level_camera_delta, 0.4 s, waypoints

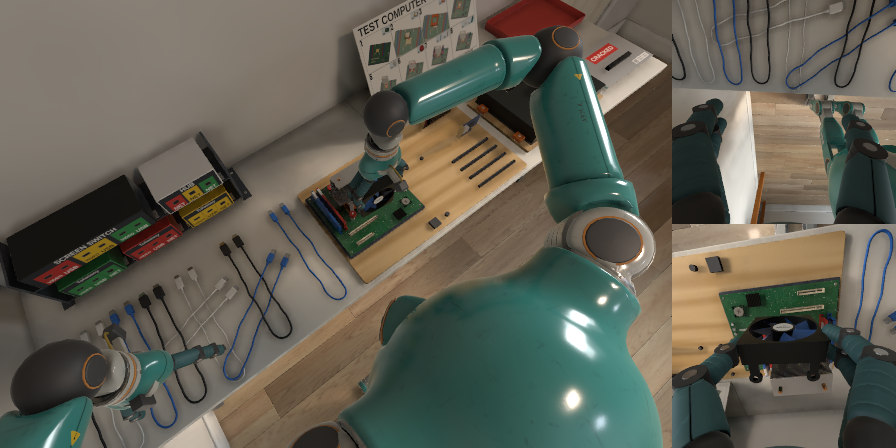R 60 635 385, 0 100 1, -85 1 -52, 84, tips 0 -52 145, 12 49 146, -12 49 146. L -290 578 1, 0 100 0, 81 0 58, 126, tips 0 75 145, 12 -74 147, -12 -74 147. Base. Camera 795, -5 90 43, 100 5 0

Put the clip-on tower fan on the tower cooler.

R462504525500493500485t500522499i500482499m500481499 L500500500500500500500 B500500500
